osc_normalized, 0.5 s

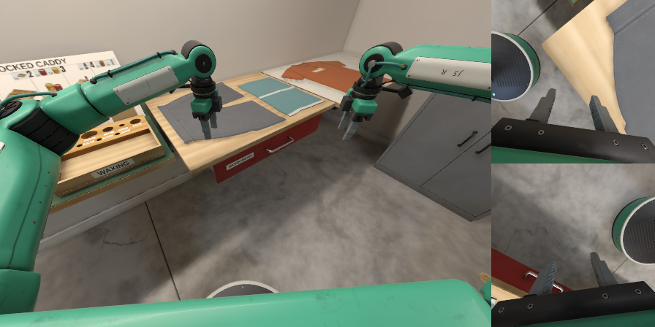R 580 -370 268, -1 0 -100, -98 22 1, 56. L 613 83 270, 0 0 -100, 97 -23 0, 56. Base. Camera 136 -6 588, 70 -4 -71, -6 -100 0

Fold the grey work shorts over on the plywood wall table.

[-0.002, 0.004, 0.001, 0.000, 0.000, 0.000, -0.02, -0.001, 0.007, 0.001, 0.000, 0.000, 0.000, -0.02, 0.113, -0.113, 0.059]
